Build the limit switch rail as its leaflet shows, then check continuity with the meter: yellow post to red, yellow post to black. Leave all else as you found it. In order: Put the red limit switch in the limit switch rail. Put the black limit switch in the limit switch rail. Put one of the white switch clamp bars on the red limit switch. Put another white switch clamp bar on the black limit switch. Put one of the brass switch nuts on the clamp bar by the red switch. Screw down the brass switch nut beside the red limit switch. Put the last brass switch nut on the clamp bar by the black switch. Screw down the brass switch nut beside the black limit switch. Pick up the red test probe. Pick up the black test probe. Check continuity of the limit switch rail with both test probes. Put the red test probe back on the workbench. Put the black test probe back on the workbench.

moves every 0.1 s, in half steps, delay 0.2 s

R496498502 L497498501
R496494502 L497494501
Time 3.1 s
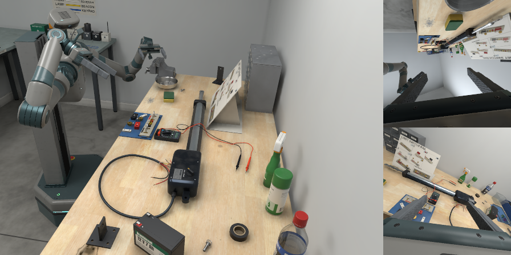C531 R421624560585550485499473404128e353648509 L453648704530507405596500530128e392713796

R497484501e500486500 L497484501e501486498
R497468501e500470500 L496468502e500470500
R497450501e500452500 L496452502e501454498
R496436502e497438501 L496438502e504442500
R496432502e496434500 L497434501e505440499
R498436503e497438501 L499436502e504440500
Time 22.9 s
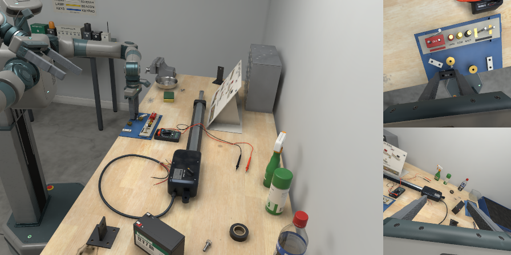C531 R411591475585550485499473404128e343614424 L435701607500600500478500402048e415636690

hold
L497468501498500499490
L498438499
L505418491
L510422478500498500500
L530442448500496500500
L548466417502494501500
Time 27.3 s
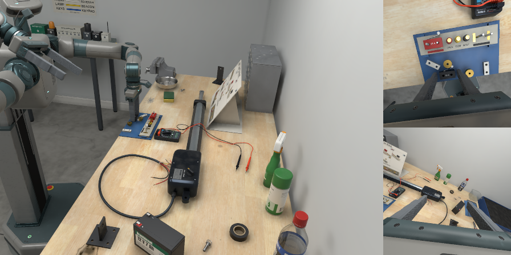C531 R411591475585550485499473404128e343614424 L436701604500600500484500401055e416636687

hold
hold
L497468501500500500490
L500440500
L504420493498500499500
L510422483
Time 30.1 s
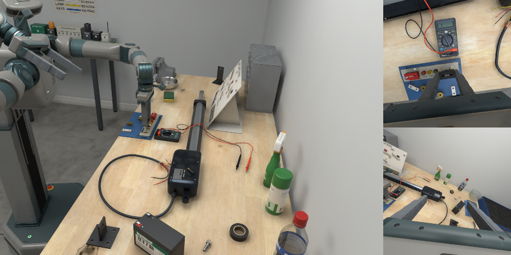C531 R411591475585550485499473404128e343614424 L456689572500600500485500401048e424627651

L497512501
L497512501
L496512502
L496512502
L496512502
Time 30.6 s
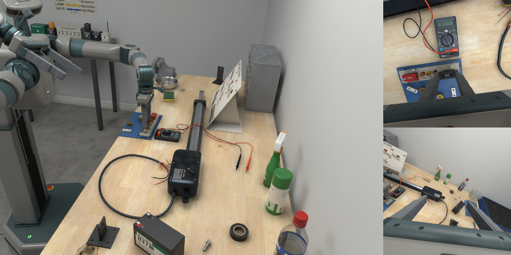C531 R411591475585550485499473404128e343614424 L456692572500600500485500401048e424629651

L499512502
L499512502
L499512502
L497512501
L497514501
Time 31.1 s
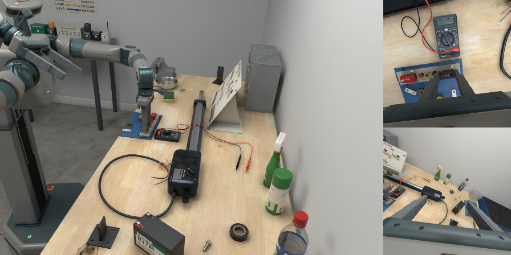C531 R411591475585550485499473404128e343614424 L456695572500600500485500401048e424630651

L496514502
L496514502
L496510502
L497498501
hold
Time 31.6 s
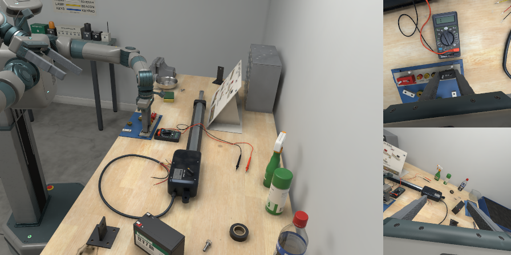C531 R411591475585550485499473404128e343614424 L456698572500600500485500401048e424632651

hold
hold
hold
hold
L499498502500500500510
L499498502500500500507
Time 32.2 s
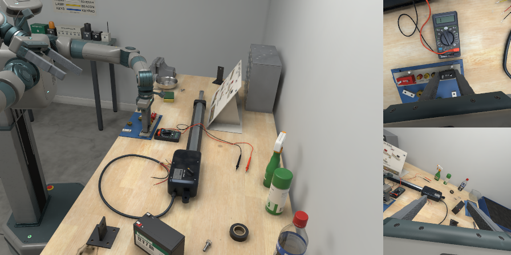C531 R411591475585550485499473404128e343614424 L456698572500600500485500401048e424632651

hold
hold
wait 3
L496480502
L497454505498498499494
L492444526498482499500
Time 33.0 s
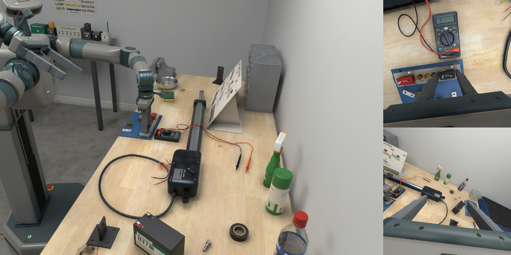C531 R411591475585550485499473404128e343614424 L456698572500600500485500401055e424632651

L484452556498462499493
L478470587500440500500
L472484609500424500492
L470494621500416500500
L468498624499412502496
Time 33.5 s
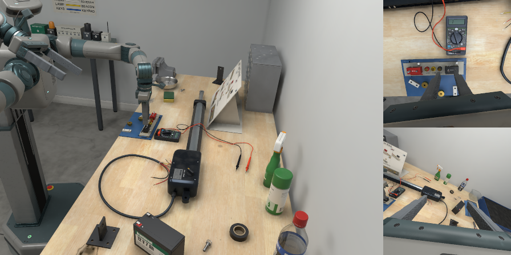C531 R411591475585550485499473404128e343614424 L455691577501600500497500400042e424628659

L469500618499418502500
L472502609501426503500
L475506592501442503500
L480508574502458501500
L485508549502474501500
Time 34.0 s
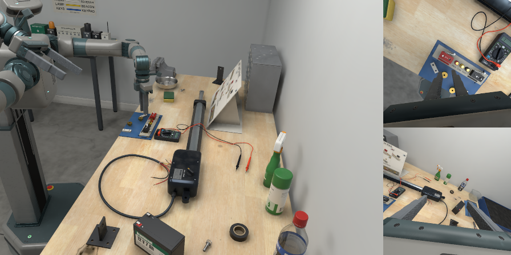C531 R411591475585550485499473404128e343614424 L449690602501600500556499417030e419629682

L491504527
hold
L497500505
hold
hold
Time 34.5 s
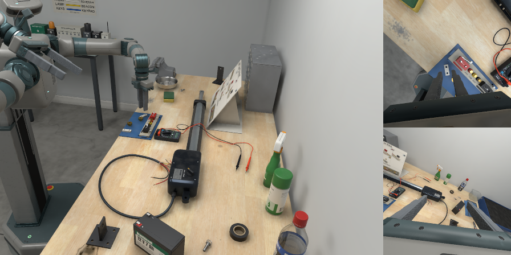C531 R411591475585550485499473404128e343614424 L446691612500600500572500430030e415630691

hold
hold
hold
L498498503
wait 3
L497516501498500499500
L496534500
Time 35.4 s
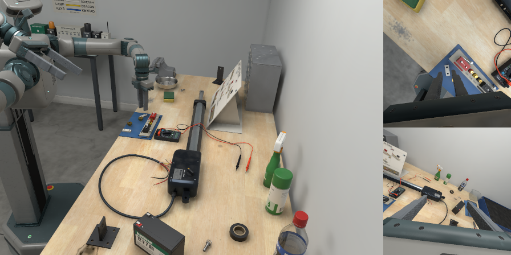C531 R411591475585550485499473404128e343614424 L446691613500600501571500430030e415630691

L496552500497500501500
L497554501
L497546501
L497534501
L497518501
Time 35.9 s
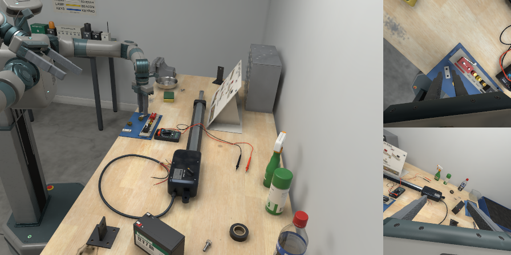C531 R411591475585550485499473404128e343614424 L446699612500600500571500430030e415635692

L497508501
hold
L499500502500500500479
hold
hold
